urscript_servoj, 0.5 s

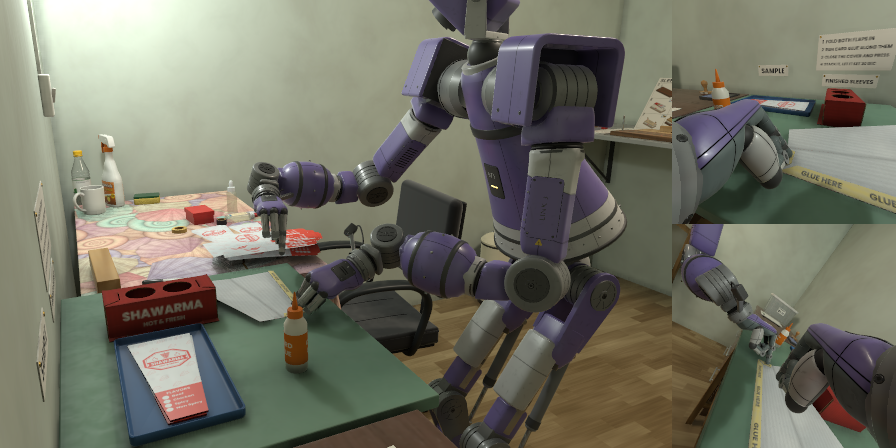R joints 45 30 -11 85 98 -84 -75, 468 -135 80, 4 50 -87, 6 86 50, 0, tips 21 44 80, 17 47 124, 6 43 74, -10 40 67. L joints 27 12 -49 105 -51 -71 111, 474 25 12, 62 -25 -75, -66 -68 -32, 0, tips 21 -44 81, 18 -45 124, 6 -44 74, -10 -40 66. Torso joints 445. Base. Camera 675 989 458, -27 -92 -27, -96 29 -1
servoj([0.7895, 0.5233, -0.1934, 1.4860, 1.7033, -1.4677, -1.3169]) # right
rq_move(255) # right
set_thumb([0.021, 0.044, 0.080]) # right
set_index([0.017, 0.047, 0.124]) # right
set_middle([0.006, 0.043, 0.074]) # right
set_ring([-0.010, 0.040, 0.067]) # right
servoj([0.4752, 0.2048, -0.8613, 1.8413, -0.8935, -1.2306, 1.9322]) # left
rq_move(255) # left
set_thumb([0.021, -0.044, 0.081]) # left
set_index([0.018, -0.045, 0.124]) # left
set_middle([0.006, -0.044, 0.074]) # left
set_ring([-0.010, -0.040, 0.066]) # left
set_torso([0.445])
set_base([0.000, 0.000, 0.0000])

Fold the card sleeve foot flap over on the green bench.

servoj([0.7929, 0.5210, -0.1948, 1.4793, 1.7050, -1.4701, -1.3194]) # right
set_index([0.017, 0.048, 0.125]) # right
set_middle([0.006, 0.044, 0.075]) # right
set_ring([-0.010, 0.040, 0.066]) # right
servoj([0.4850, 0.2072, -0.8603, 1.8419, -0.8634, -1.2495, 1.9085]) # left
set_index([0.016, -0.053, 0.126]) # left
set_middle([0.006, -0.044, 0.075]) # left
set_base([0.000, 0.000, -0.0001])
